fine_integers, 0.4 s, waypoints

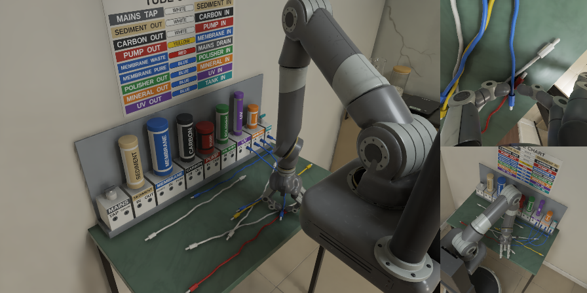R 382 -97 874, -5 -3 -100, -83 -55 6, 12, tips 0 -19 158, 30 124 158, 0 16 159, -30 124 157. Base. Camera -139 623 1715, 65 -53 -55, -63 -78 0
38161,-9710,87395,27210,-14684,-387,1170,0,-1904,15769,3034,12404,15765,0,1596,15866,-3034,12445,15690,0,0,0

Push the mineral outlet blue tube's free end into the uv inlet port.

37825,-9071,87218,27174,-14646,-512,0,0,-452,15006,3034,11558,16461,0,-565,14687,-3034,11508,16416,17,0,5
